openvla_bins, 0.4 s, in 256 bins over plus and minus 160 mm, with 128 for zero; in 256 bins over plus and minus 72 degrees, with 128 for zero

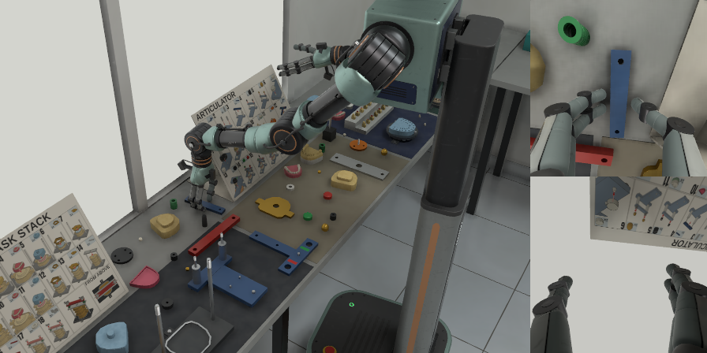R 81 -382 2014, -89 -3 45, -36 64 -68, 126, tips 0 -75 146, 12 74 147, -12 74 147. L -186 78 1920, 0 81 59, 48 -52 71, 34, tips 0 26 145, 12 -25 146, -12 -25 146. Base. Camera 2019, 0 -81 -59

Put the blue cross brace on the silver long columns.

128 128 128 128 128 128 255 128 128 128 128 128 128 128 128 128 128 129 129 128 128 128 60 128 125 128 128 131 128 128 131 128 128 128 128
